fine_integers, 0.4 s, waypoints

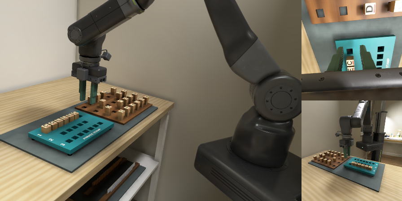R 516 336 90, 0 1 -100, -84 -55 -1, 33. Base. Camera -258 613 403, 77 -54 -34, -53 -84 13
51623,33622,9017,-27572,14932,-7,3285,0,0,0

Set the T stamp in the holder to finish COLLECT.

57660,19439,8933,-27577,14950,-26,3285,2,1,1
